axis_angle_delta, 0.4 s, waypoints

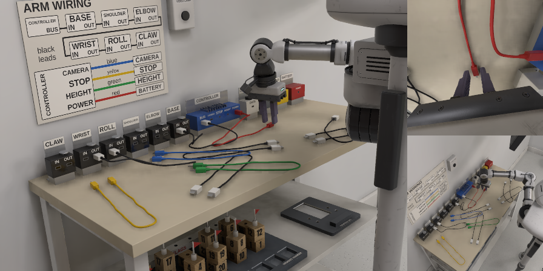R 703 -197 27, 2 -16 -99, 98 18 0, 24. Base. Camera -255 920 460, 72 -63 -31, -67 -74 -6

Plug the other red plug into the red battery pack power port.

position: -0.1 0.1 -1.4; rotation: -0.44 -0.84 0.33 0.1; gripper: 0.0
